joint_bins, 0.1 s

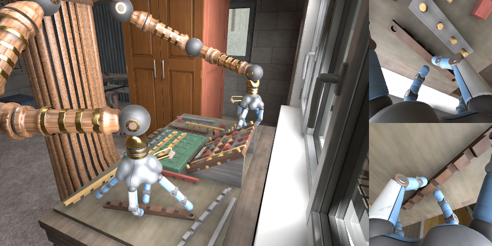R joints 85 50 -103 103 48 -89 105, 544 -434 39, 0 0 -100, 16 -99 0, 29, tips 0 -24 179, 146 0 158, 0 24 179, -146 0 158. L joints 34 63 -89 61 66 -77 12, 808 262 65, 0 0 -100, -95 30 0, 16, tips 0 18 179, 146 0 158, 0 -18 178, -146 0 158. Torso joints 458. Base. Camera 845 -893 531, -31 87 -38, 94 33 -1

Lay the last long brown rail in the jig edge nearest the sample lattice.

128 128 128 128 128 128 128 28 128 132 128 128 128 128 128 124 128 128 128 128 128 128 128 128 128 128 128 21 128 128 128 128 128 128 128 128 128 128 128 128 128 128 128 128
